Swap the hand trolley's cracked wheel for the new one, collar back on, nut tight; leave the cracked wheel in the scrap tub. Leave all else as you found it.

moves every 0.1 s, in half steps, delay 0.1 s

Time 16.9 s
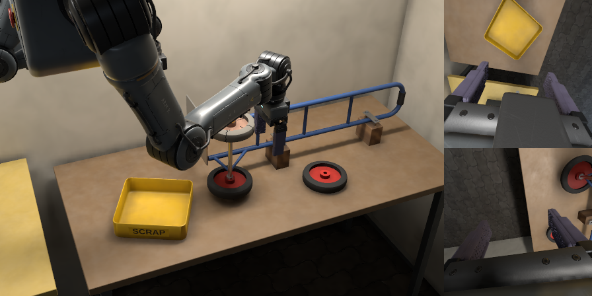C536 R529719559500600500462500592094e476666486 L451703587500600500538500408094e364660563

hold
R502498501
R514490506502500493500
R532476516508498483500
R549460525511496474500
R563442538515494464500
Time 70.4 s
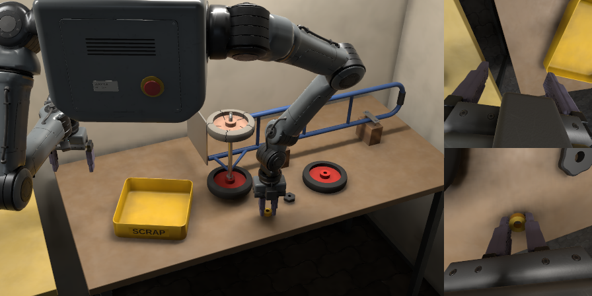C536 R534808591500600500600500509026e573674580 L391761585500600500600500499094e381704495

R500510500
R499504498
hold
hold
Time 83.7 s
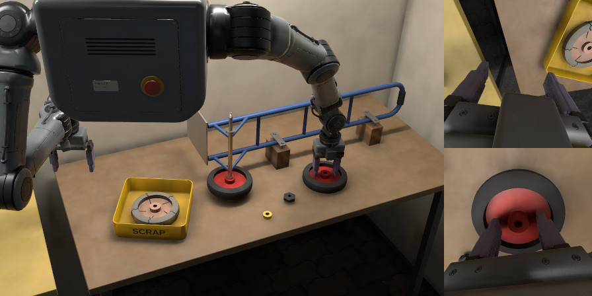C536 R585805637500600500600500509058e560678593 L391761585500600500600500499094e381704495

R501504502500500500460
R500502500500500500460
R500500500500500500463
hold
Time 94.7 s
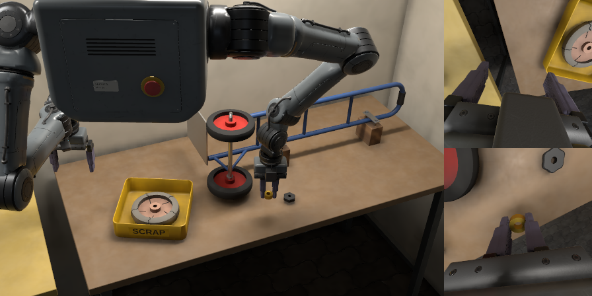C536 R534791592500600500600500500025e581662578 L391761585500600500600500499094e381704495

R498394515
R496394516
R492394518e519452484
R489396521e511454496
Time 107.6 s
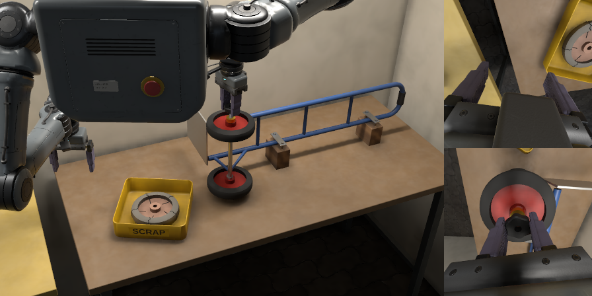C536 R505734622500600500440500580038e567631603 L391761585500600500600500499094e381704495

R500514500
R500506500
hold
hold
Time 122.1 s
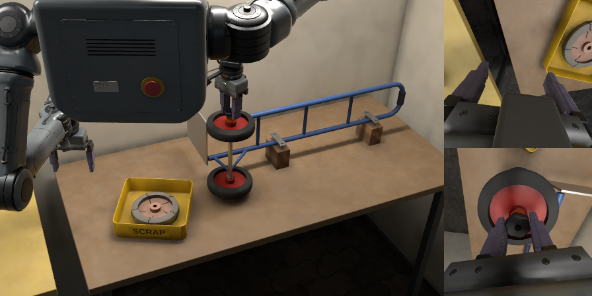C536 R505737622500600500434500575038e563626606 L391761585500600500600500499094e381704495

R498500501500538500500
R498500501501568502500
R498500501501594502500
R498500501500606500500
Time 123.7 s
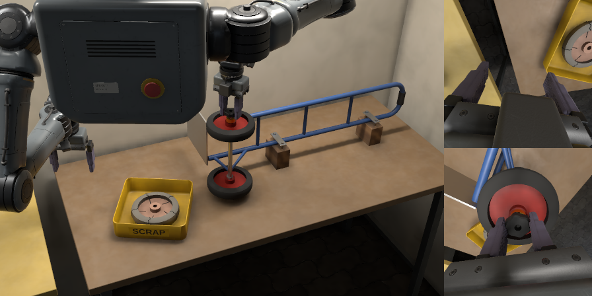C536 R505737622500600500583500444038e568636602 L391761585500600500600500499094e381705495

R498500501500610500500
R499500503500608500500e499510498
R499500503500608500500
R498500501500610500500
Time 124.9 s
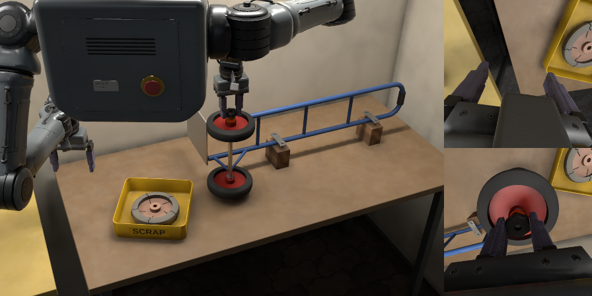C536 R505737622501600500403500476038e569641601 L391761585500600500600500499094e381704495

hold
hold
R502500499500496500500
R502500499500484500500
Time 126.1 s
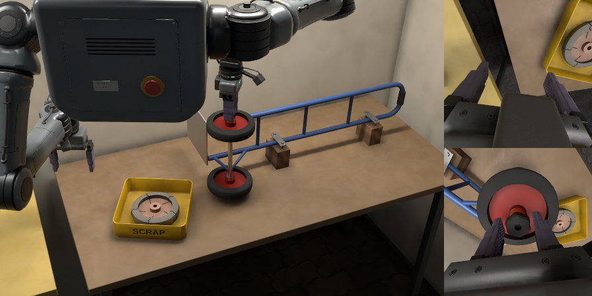C536 R505737622500600500487500401048e568638602 L391761585500600500600500499094e381704495

R500500500500392500500e496484505
R500500500500392500500
R500500500500392500500
R502500499500392500500e498484504
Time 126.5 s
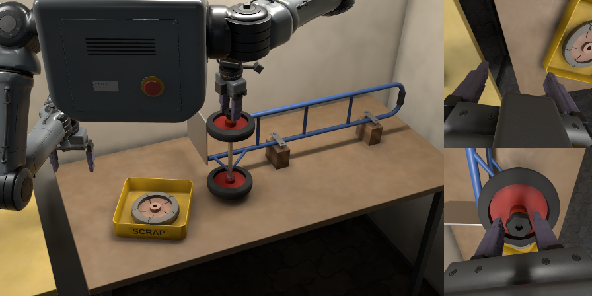C536 R505737622500600500565500424048e567635603 L391761585500600500600500499094e381704495

R500500500500390500500
R500500500500390500500
R500500500500392500500
R500500500500392500500e491484508
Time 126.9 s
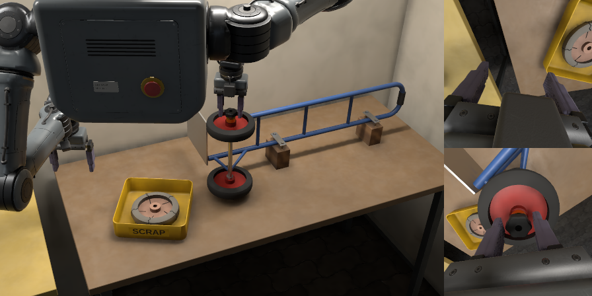C536 R505737622500600500600500497048e566632604 L391761585500600500600500499094e381704495

R498498501500392500500
R501500502500392500500
R500502500500390500500
R500500500500390500500e500498500
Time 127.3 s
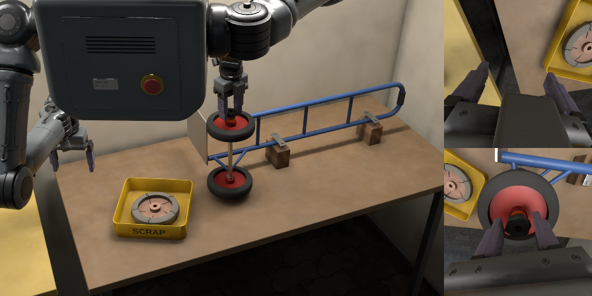C536 R505737622500600500569500572048e565629605 L391761585500600500600500499094e381703496

R500498500500392500500
R500498500500392500500
R500500500500392500500
R500502500498392501500e507506496
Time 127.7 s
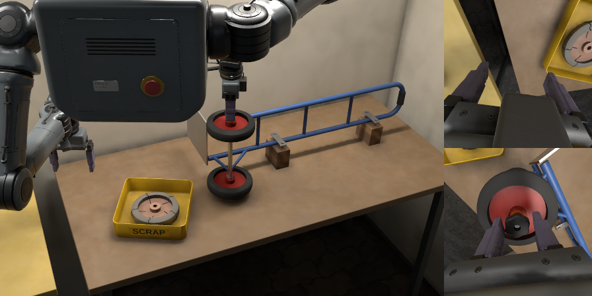C536 R505737622500600500503500600048e564628606 L391761585500600500600500499094e381704495

R500500500498398501482
R502500499500430500500
R500500500500464500500
R499500498500486500500
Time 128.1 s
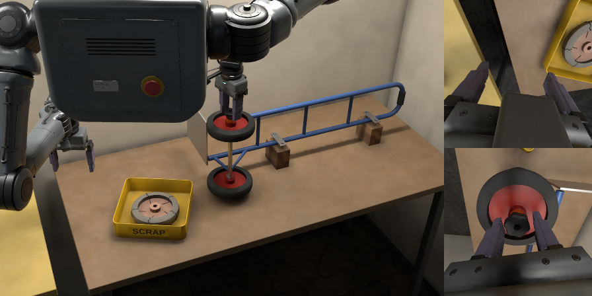C536 R505737622500600500437500578048e565628605 L391761585500600500600500499094e381704495

hold
hold
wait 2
R498500501500518500500
R498500501500538500500
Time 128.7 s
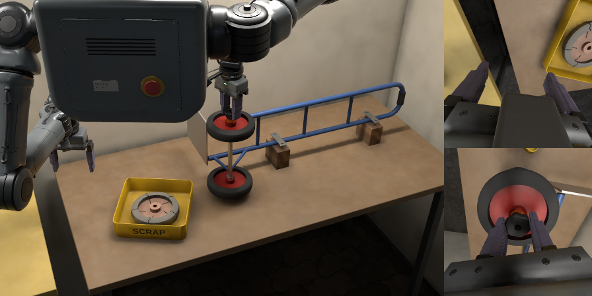C536 R505737622500600500433500574038e565628606 L391761585500600500600500499094e381704495

R498500501500568500500
R498500501500596500500
R498500501500608500500
R498500501500610500500e505514497
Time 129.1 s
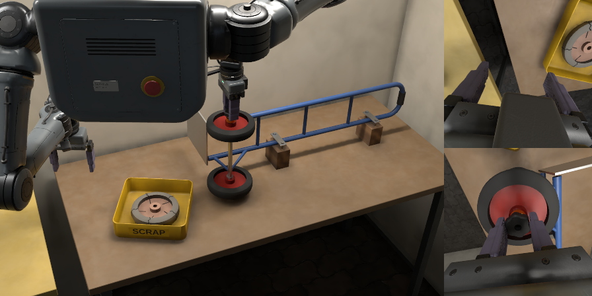C536 R505737622500600500466500594038e566631605 L391761585500600500600500499094e381704495

R498500501500610500500
R498500501500610500500
R498500501500610500500e501512497
R498500501500612500500
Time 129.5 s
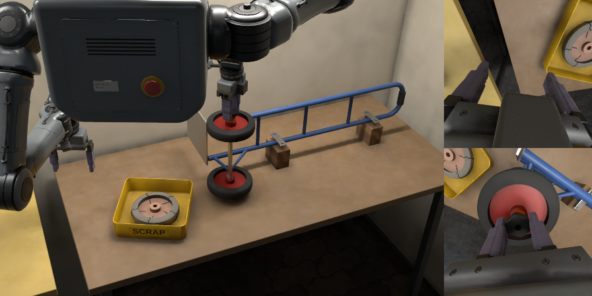C536 R505737622500600500555500583038e567634603 L391761585500600500600500499094e381704495

R499500503500612500500
R499500503500610500500
R499500503500610500500e502506499
R499500503500610500500
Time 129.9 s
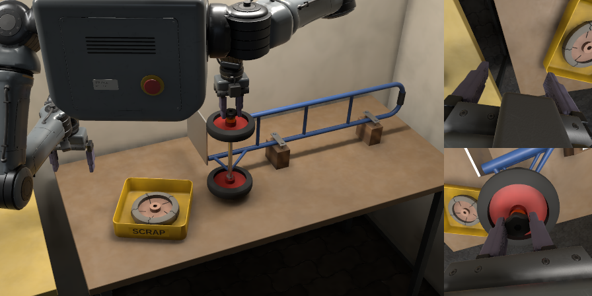C536 R505737622500600500599500514038e568637602 L391761585500600500600500499094e381703495

R499500503500610500500
R499500503500610500500
R499500503500610500500
R499498503500608500500e499510498
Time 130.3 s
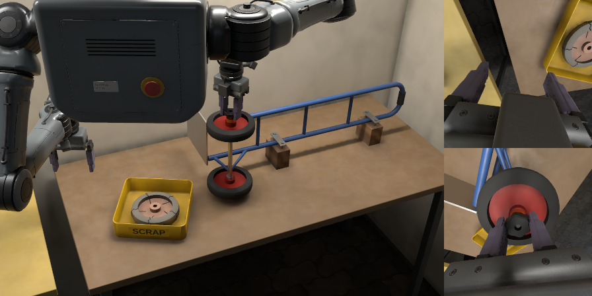C536 R505737622500600500577500436038e569640601 L391761585500600500600500499094e381704495

R499498503500608500500
R499498503500610500500e499492503
R499498503500610500500e497484507
R499498503500608500500
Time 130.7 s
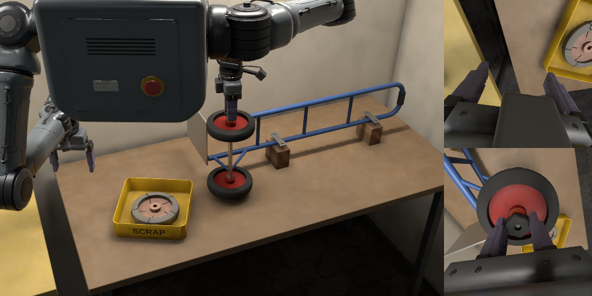C536 R505738622500600500503500400038e569641601 L391761585500600500600500499094e381704495

R498498501500608500500
R498498501500608500500e502510496
R498498501498610501500e499486503
R498498501500604500500
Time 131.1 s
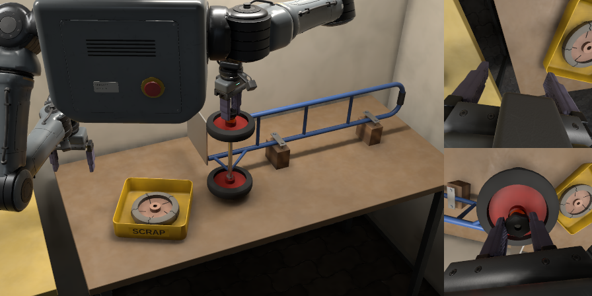C536 R505738622501600500428501430038e569642601 L391761585500600500600500499094e381704495

R498498501500570500500
R498500501501534502510
R498500501501512502500
hold
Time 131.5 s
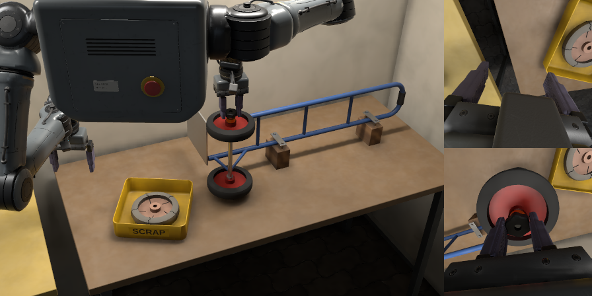C536 R505738622500600500403500478038e569641601 L391761585500600500600500499094e381704495

hold
hold
R502500499
R502500499500498500500e501490502
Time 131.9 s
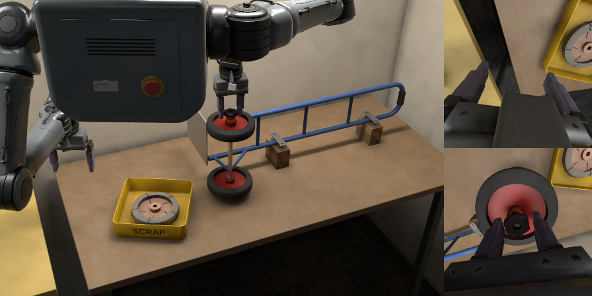C536 R505738622500600500402500479048e569641601 L391761585500600500600500499094e381704495

R500500500500484500500e496488505
R500500500500464500500
R500500500500432500500
R502500499499404498500
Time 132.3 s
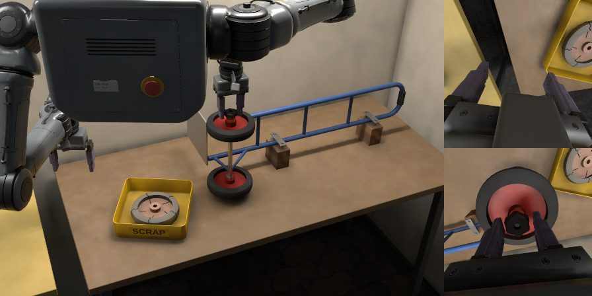C536 R505737622500600500406500466048e569639602 L391761585500600500600500499094e381704495

R500500500500394500500
R500500500500392500500e496486505
R500500500500392500500
R500498500500392500500
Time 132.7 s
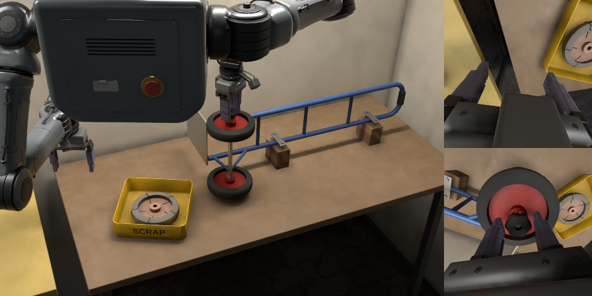C536 R505738622500600500457500410048e568638602 L391761585500600500600500499094e381704495

R500500500500392500500e498486504
R500500500500390500500
R500500500500392500500
R500500500500392500500e495482508
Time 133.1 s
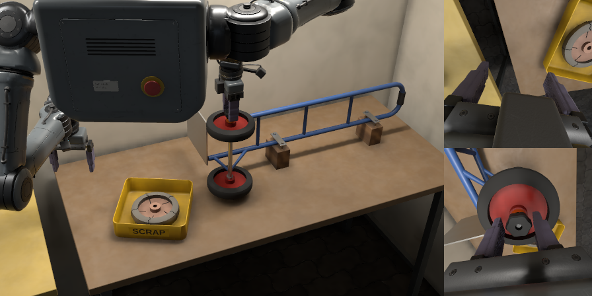C536 R505738622500600500538500408048e567635603 L391761585500600500600500499094e381704495

R500500500500390500500
R500500500500390500500
R500500500500392500500
R500500500500392500500e492482507
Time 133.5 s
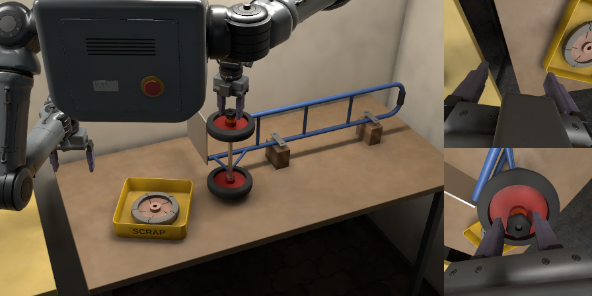C536 R505738622500600500594500467048e566632605 L391761585500600500600500499094e381704495

R500500500500392500500 Le500500500
R498500501501392502500e493484504
R501500497500392500500e505498497
R501496502500392500500
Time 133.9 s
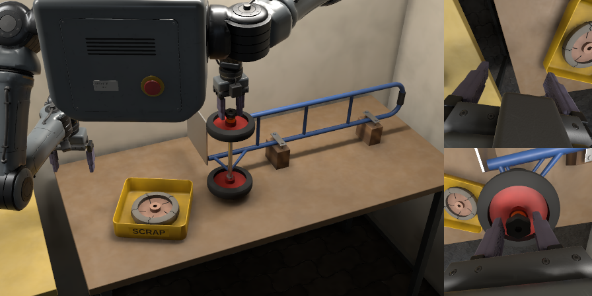C536 R505738622500600500588500547048e564629606 L391761585500600500600500499094e381704496

R500502500500390500500
R500500500500390500500e503502498
R500500500500392500500e504510495
R500500500500392500500 Le500508500
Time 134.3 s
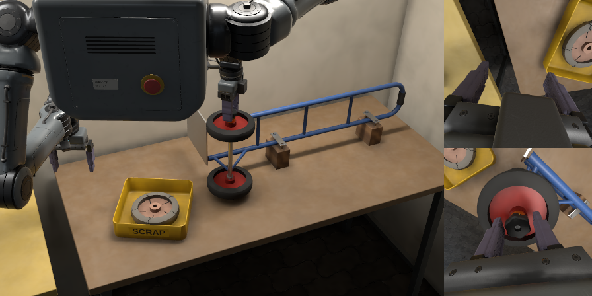C536 R505738622500600500533500594048e565629605 L391761585500600500600500499094e381703495

R500498500500390500500
R501498502500398500482
R502502499500430500500
R499500498500466500500
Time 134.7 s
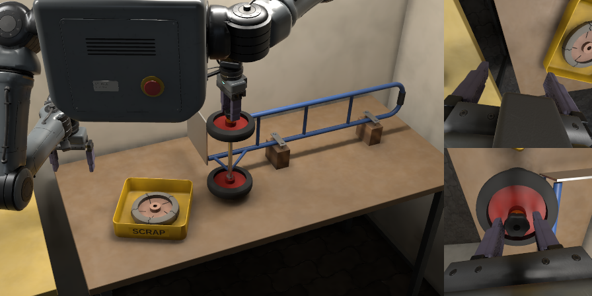C536 R505737622500600500446500584048e564627606 L391761585500600500600500499094e381704495

R499500498500488500500
R498500501
hold
hold
hold
